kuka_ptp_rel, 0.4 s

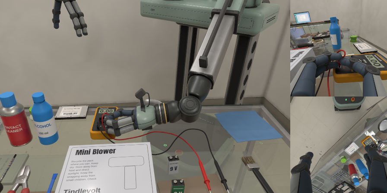R joints 1 97 186 0 -97 -91, 652 -178 257, 0 0 -100, 0 100 0, 126, tips 0 -75 146, 12 74 147, -12 74 147. L joints 11 59 230 98 -59 -40, 757 98 51, 66 -74 -16, -75 -64 -16, 0, tips 0 10 130, 12 -1 129, -12 -7 132. Torso joints 677. Camera 1095 526 444, -67 -55 -50, -64 77 0

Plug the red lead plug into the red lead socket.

L: PTP_REL {A1 -0.11, A2 -0.14, A3 0.9, A4 0.14, A5 0.07, A6 -0.17}
